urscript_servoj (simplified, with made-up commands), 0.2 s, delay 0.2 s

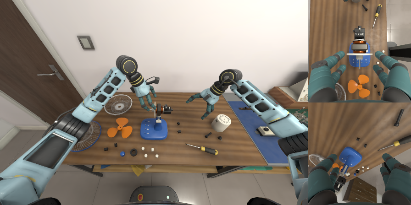R joints 54 53 -46 92 -94 93 -6, 509 -245 231, 1 35 -94, -79 -57 -22, 102, tips 19 -59 131, 19 60 131, -19 59 131, -19 -59 131. L joints 59 16 -43 90 70 -103 55, 501 13 292, -1 -41 -91, -100 3 -1, 67, tips 19 42 131, 19 -42 131, -19 -42 131, -19 41 131. Torso joints 781. Base. Head 0 47. Camera 134 -2 681, 68 0 -73, 0 -100 0
right: servoj([0.9344, 0.9175, -0.7998, 1.6092, -1.6338, 1.6146, -0.1116])
right: rq_move(21)
right: set_thumb([0.019, -0.059, 0.131])
right: set_index([0.019, 0.060, 0.131])
right: set_middle([-0.019, 0.059, 0.131])
right: set_ring([-0.019, -0.059, 0.131])
left: servoj([1.0262, 0.2839, -0.7499, 1.5719, 1.2170, -1.7902, 0.9546])
left: rq_move(101)
left: set_thumb([0.019, 0.042, 0.131])
left: set_index([0.019, -0.042, 0.131])
left: set_middle([-0.019, -0.042, 0.131])
left: set_ring([-0.019, 0.041, 0.131])
set_torso([0.781])
set_base([0.000, 0.000, 0.0000])
set_head([-0.0011, 0.8186])

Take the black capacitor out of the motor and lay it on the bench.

right: servoj([0.9734, 0.7405, -0.7777, 1.6946, -1.5705, 1.5559, 0.6004])
right: set_middle([-0.019, 0.060, 0.131])
right: set_ring([-0.019, -0.060, 0.131])
left: servoj([1.0251, 0.2844, -0.7495, 1.5729, 1.2177, -1.7877, 0.9536])
set_base([0.000, 0.000, 0.0001])
